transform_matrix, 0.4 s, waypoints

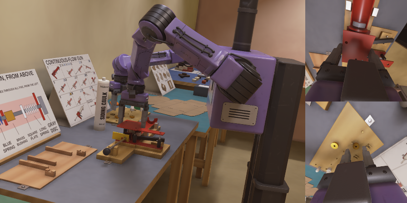R 521 -417 59, 0 0 -100, 73 68 0, 38. L 403 -66 88, 0 0 -100, -98 19 0, 80. Base. Camera 228 1367 492, 7 -98 -21, -99 -10 12
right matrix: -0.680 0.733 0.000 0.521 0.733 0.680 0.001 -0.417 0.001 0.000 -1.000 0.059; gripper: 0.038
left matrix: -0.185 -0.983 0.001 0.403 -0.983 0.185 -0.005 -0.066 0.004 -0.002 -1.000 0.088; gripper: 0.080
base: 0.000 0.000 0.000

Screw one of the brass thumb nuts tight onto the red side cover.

right matrix: -0.686 0.727 -0.001 0.520 0.727 0.686 0.001 -0.417 0.001 0.000 -1.000 0.028
left matrix: -0.193 -0.981 -0.015 0.404 -0.980 0.193 -0.053 -0.066 0.055 0.004 -0.998 0.082; gripper: 0.073
